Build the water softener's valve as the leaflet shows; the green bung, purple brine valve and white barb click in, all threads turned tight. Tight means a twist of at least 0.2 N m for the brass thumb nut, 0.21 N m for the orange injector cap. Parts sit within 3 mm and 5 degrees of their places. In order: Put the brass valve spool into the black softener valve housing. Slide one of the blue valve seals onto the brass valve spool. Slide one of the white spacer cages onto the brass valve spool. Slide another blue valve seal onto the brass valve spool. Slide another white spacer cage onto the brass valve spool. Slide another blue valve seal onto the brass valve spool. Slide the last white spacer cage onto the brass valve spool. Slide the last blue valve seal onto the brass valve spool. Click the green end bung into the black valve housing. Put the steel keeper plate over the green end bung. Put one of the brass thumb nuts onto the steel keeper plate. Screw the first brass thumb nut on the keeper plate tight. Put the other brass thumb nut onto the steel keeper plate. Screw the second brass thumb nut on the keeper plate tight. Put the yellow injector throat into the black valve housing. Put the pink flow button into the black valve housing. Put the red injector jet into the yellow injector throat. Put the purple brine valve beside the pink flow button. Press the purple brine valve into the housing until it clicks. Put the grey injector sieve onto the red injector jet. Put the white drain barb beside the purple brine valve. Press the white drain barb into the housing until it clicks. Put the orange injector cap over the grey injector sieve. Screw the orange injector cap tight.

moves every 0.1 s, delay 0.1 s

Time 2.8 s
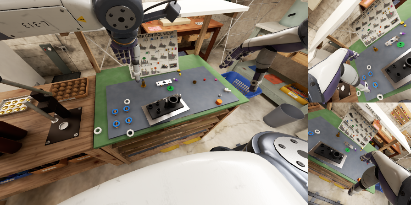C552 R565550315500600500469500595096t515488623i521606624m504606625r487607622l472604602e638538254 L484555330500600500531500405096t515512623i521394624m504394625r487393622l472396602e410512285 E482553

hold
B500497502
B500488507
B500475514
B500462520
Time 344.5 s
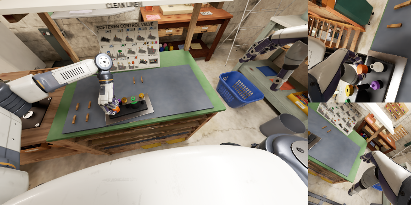C556 R575549308500600500481500598096t515488623i521606624m504606625r487607622l472604602e640537239 L451617317533594489531500595024t516474624i524435625m507435625r490458556l478458551e390563290 E489557

L499500498500483500500t500502500i500498500m500498500
L500500497500465500500t500503500i500496500m500496500
L500500496500450500500t501505499i500493499m500493499r500500502l501500501e468501465
L501500496500442500500t500504500i500494500r500500504l501502503e463500455
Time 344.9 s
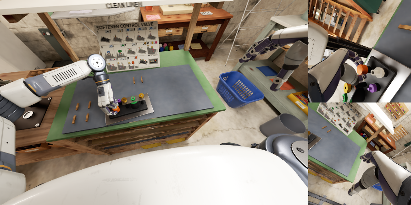C556 R575549308500600500481500598096t515488623i521606624m504606625r487607622l472604602e639537239 L451617316534594500499500600031t515478625i524432625m507432626r490459557l478459551e385564285 E489557

L501500496500440500500t500502500i499497500r500499505l501501505e464497451
L502500497500440500500t499500500m500499500r500501505e468497450
L503499498501441500500r500501504l500500502
L504500498501444499500r500501503l500500502
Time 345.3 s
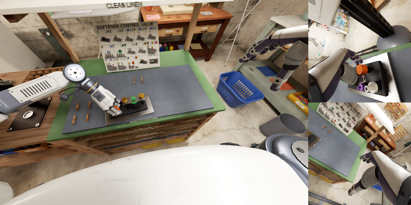C556 R575549308500600500481500598096t515488623i521606624m504606625r487607622l472604602e640537239 L451617316525594522435500576039t516480624i524427625m507427625r490459562l479460556e372563268 E489557

L503500498501450499500t500499500r500500502
L502500499501467499500r500500502l500500502
L502499500501486499500l500500502
hold
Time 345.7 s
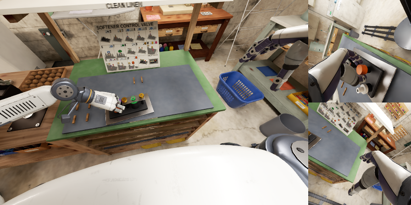C556 R575549308500600500481500598096t515488623i521606624m504606625r487607622l472604602e640537240 L452616316506594533402499519037t515479624i523427625m507427625r490460565l478461558e366561255 E489557

hold
hold
Lt500496500i500504500m500505500
L499500500500501500500
Lt500496500i500504500m500505500
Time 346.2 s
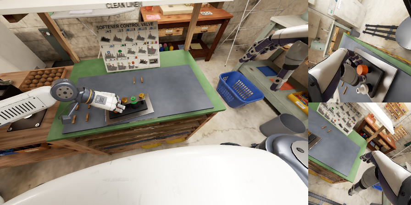C556 R575549308500600500481500598096t515488623i521606624m504606625r487607622l472604602e640537239 L452616316506594534402500519036t515478624i523428625m507428625r490460566l478461559e366561254 E489557

L500500500500501500500t500501500i500504500m500505500
L500500500500502500500i500504500m500505500e500498501
L500500500500506500500t500499500i501500500m499500500
L498500501500523500500t501486497i500504499m499504498r500499499l501500499e506510512
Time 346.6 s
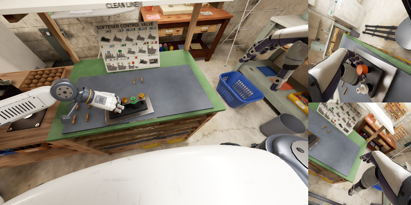C556 R575549308500600500481500598096t515488623i521606624m504606625r487607622l472604602e640537239 L452616316507594534402500520029t515478624i523433625m507434626r490460566l478461559e366561254 E489557

L497501501499542500500t502475493i499510497m499510496r500500497l501500497
L497500502499554500500t503470490i498514496m500514494
L498500502500560500500t502472490i498514495m500514494r500500497e526508548
L498500502500561500500t502472490i498515495m500516494r500500497l500500498e531501552
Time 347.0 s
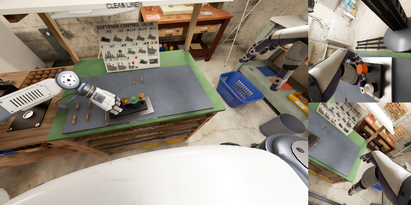C556 R575549308500600500481500598096t515488623i521606624m504606625r487607622l472604602e640537239 L451617317521594527422500563024t516473624i524434625m506434625r490460563l479460557e370565263 E489557

L499500502499562500500l500500498e535495553
L499500503499562500500m499515494r500500497l501499498
L499500503500560501500t502470489r500500497l501499498e539495544
L500500502500542501500t502471490i497513496m499514494l500499498
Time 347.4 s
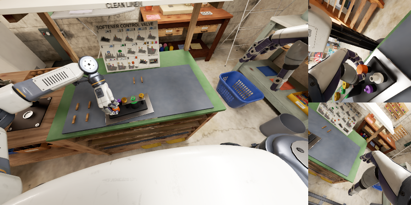C556 R575549308500600500481500598096t515488623i521606624m504606625r487607622l472604602e640537239 L451616317535594502494500600024t516474624i524435625m506435625r491460560l479460555e382565282 E489557

L500500501500520501500t501472490m500513494r499499498l500500498
L500500500500505501500t501473490i498512496l500500498
Lt501474491r500499499l500499498
Lr500499499
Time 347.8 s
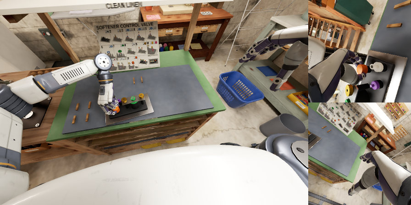C556 R575549308500600500481500598096t515488623i521606624m504606625r487607622l472604602e640537239 L451617317533594489531500595024t516473624i524435625m506435625r490460558l479459552e390564289 E489557

L499500499500498501500t500484496i499507498m500508497
L499500499500494500500t500497500i499501500m500501500r500500501l500501501
L499500498500483500500t500502500i500498500m500498500r500501501l500501501
L500500497500465500500t500503500i500496500m500496500e477500477
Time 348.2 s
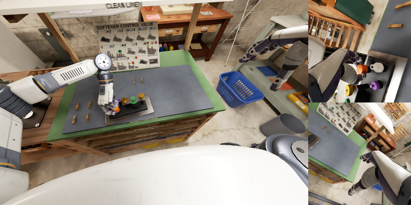C556 R575549308500600500481500598096t515488623i521606624m504606625r487607622l472604602e639537239 L451617317533594490528500596025t516475624i524434625m506434625r490459557l478459551e389564289 E489557

L501500496500449500500t501505499i500493500m500493499r500500501l501500501
L501500496500442500500i500493501m500494500r500500502l501501504
L501500496500440500500t500502500i500497500m500497500r500499505l500501503e464498451
L502500497500440500500r500500504
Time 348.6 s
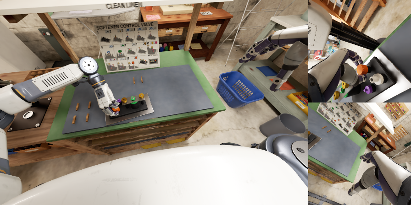C556 R575549308500600500481500598096t515488623i521606624m504606625r487607622l472604602e639537239 L451617316532594510470500595037t516479624i524428625m506428625r490460559l479460553e378565277 E489557

L503500498500441499500l501501503
L504499498501444499500r500500502l501501503
L503499499501450499500r500500502
L503499499501467499500r500500502l500500502e491493479
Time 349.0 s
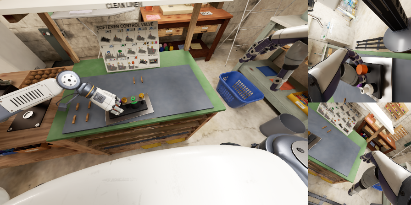C556 R575549308500600500481500598096t515488623i521606624m504606625r487607622l472604602e640537239 L451617316515594530411499546038t516480624i524428625m506427625r490459563l479461557e368563259 E489557

Lr500500502
hold
hold
hold
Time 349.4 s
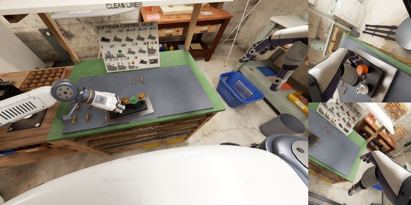C556 R575549308500600500481500598096t515488623i521606624m504606625r487607622l472604602e639537239 L452617316506594533402500519037t516480624i524428625m506427625r490459565l479461559e365561254 E489557

Lt499495500i500504500m500505500
hold
L500500500500501500500t500495500i500504500m500505500
Lt500501500i500504500m500505500
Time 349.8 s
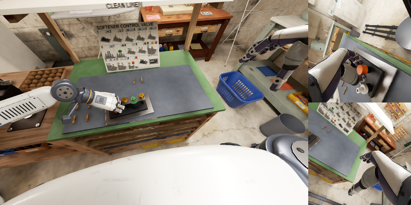C556 R575549308500600500481500598096t515488623i521606624m504606625r487607622l472604602e640537239 L452617316506594534402500519031t515477624i524431625m506432625r490459566l479461559e366561254 E489557

L500500500500502500500t500501500i500504500
L500500500500506500500i500504501m500501500
L498501501500524500500t501488498i499503499m500504498r500500499e507512513
L496501501500544500500t502480495i498506498m500508497r500500497l500499498
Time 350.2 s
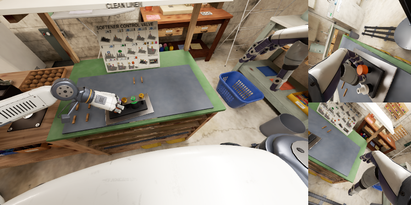C556 R575549308500600500481500598096t515488623i521606624m504606625r487607622l472604602e639537239 L452617316508594533403500525028t515478625i524434626m506434626r490459566l479461559e366561254 E489557

L496501502499557500500t502475492i498509496m500511495l501500497
L497500503499560500500t502475492i498512496m499513495r500500497l501500497e526506549
L498500503500561500500t502473491i499513496m499514494r500500497l501499498
L499500503500561500500t502472490i498514495m499515493l500500498e535495552
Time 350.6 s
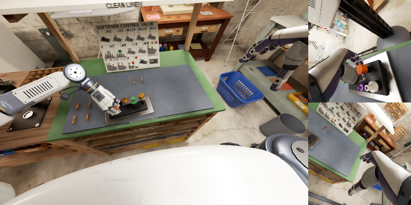C556 R575549308500600500481500598096t515488623i521606624m504606625r487607622l472604602e640537239 L451617316529594518446500584024t516473624i523434625m506435625r491459562l479461556e373566268 E489557

L499500503500562500500i498514496r499500497l500500498
L500500503500559501500i498513496m500514494l500500498e538489544
L500499502500541501500r500499497l500499498
Le513491514
